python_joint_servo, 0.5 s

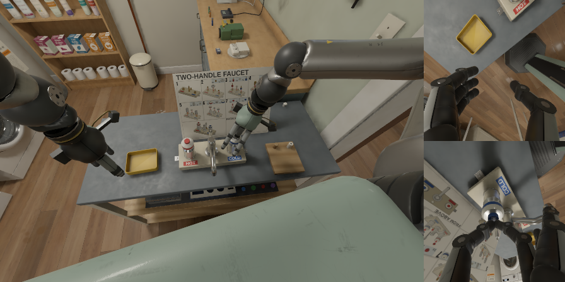R joints 103 63 -109 128 -64 -2 14, 445 -218 159, 14 24 -96, -77 63 4, 0, tips 0 -7 145, 23 89 140, 0 6 147, -23 81 144. L joints 131 43 -117 137 -70 21 -144, 383 187 260, 1 0 -100, -81 -59 -1, 58, tips 0 38 145, 23 -37 147, 0 -37 147, -23 -36 146. Torso joints 759. Base. Head -17 57. Camera 121 -21 672, 52 -16 -84, -29 -96 0
right.servo_j([1.790, 1.091, -1.895, 2.241, -1.126, -0.031, 0.251])
right.gripper.move(0.000)
right.move_thumb(0.000, -0.007, 0.145)
right.move_index(0.023, 0.089, 0.140)
right.move_middle(0.000, 0.006, 0.147)
right.move_ring(-0.023, 0.081, 0.144)
left.servo_j([2.285, 0.751, -2.042, 2.385, -1.229, 0.363, -2.506])
left.gripper.move(0.058)
left.move_thumb(0.000, 0.038, 0.145)
left.move_index(0.023, -0.037, 0.147)
left.move_middle(0.000, -0.037, 0.147)
left.move_ring(-0.023, -0.036, 0.146)
torso.move(0.759)
base.move(0.000, 0.000, 0.000)
head.move(-0.296, 0.996)

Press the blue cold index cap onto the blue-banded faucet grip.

right.servo_j([1.841, 1.074, -1.872, 2.198, -1.216, 0.055, 0.246])
right.move_thumb(0.000, -0.005, 0.144)
right.move_index(0.023, 0.090, 0.139)
right.move_middle(0.000, 0.002, 0.145)
right.move_ring(-0.023, 0.087, 0.141)
left.move_thumb(0.000, 0.039, 0.145)
left.move_ring(-0.023, -0.037, 0.146)
